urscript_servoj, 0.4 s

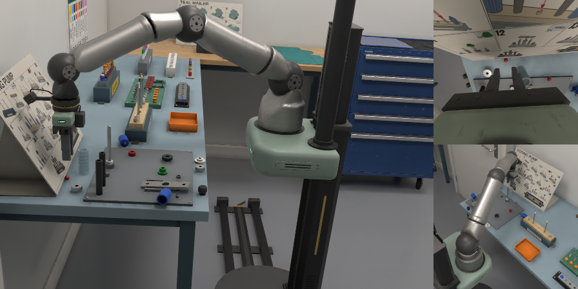R joints -22 58 12 55 -11 68 30, 648 322 70, 0 0 -100, 5 -100 0, 26. Torso joints 543. Base. Camera 348 1527 598, -7 -93 -37, -100 4 7
servoj([-0.3899, 1.0177, 0.2162, 0.9526, -0.1941, 1.1919, 0.5240])
rq_move(195)
set_torso([0.543])
set_base([0.000, 0.000, 0.0000])

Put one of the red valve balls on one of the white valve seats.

servoj([-0.3898, 1.0602, 0.2086, 0.9763, -0.1974, 1.1220, 0.5241])
